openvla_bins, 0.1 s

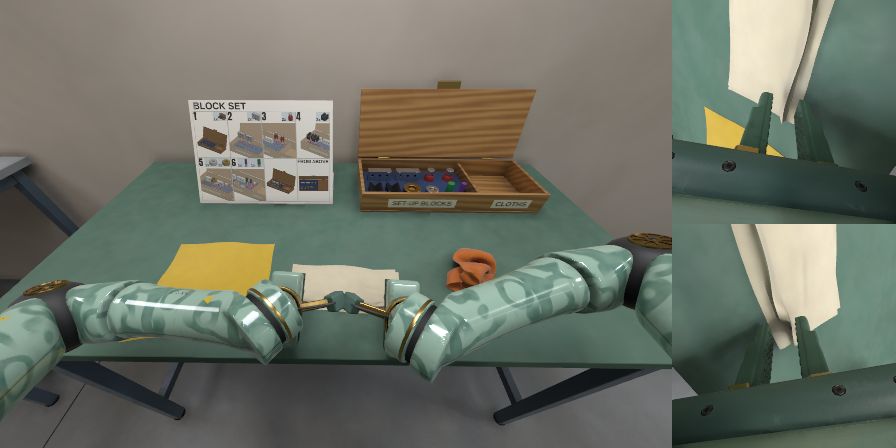R 106 164 482, 3 18 98, 7 -98 18, 23. L -78 154 490, 4 20 98, -7 98 -19, 23. Base. Head 0 43. Camera 1343, 0 -73 -68

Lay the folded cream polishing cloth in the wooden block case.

128 129 123 128 128 128 53 128 129 123 128 128 128 53 128 128 128 128 128
